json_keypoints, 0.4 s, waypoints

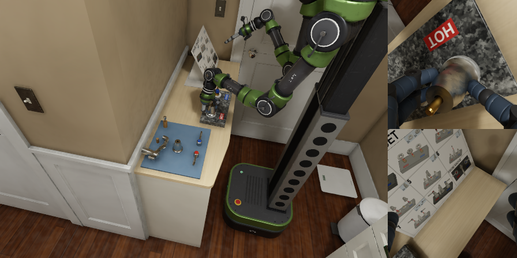R 391 -466 317, 46 -45 -77, -71 -71 0, 126, tips 0 -75 146, 12 74 147, -12 74 147. L 445 -38 77, -23 -28 -93, 55 75 -36, 34, tips 0 26 145, 12 -25 146, -12 -25 146. Base. Camera 333 1027 988, 13 -69 -71, -97 -24 5
{"right": {"points": [335.9, -412.0, 409.0, 442.1, -414.6, 317.1, 339.1, -518.2, 317.0], "thumb": [0.0, -74.9, 145.6], "index": [11.5, 73.7, 146.7], "middle": [-11.5, 73.7, 146.7]}, "left": {"points": [472.9, -4.4, 189.2, 460.1, -18.2, 67.7, 430.4, -58.3, 87.2], "thumb": [0.0, 25.6, 144.9], "index": [11.5, -24.9, 146.4], "middle": [-11.5, -25.3, 146.1]}, "base": [0.0, 0.0, 0.000]}

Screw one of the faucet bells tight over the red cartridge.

{"right": {"points": [336.4, -412.6, 409.3, 442.6, -415.3, 317.4, 339.5, -518.8, 317.4], "index": [11.5, 73.6, 146.8], "middle": [-11.5, 73.6, 146.8]}, "left": {"points": [490.9, -47.5, 189.4, 466.4, -44.1, 70.4, 430.0, -39.3, 84.5], "thumb": [0.0, 11.0, 140.1], "index": [11.5, -15.6, 143.0], "middle": [-11.5, -15.3, 143.5]}, "base": [0.1, -0.1, 0.000]}
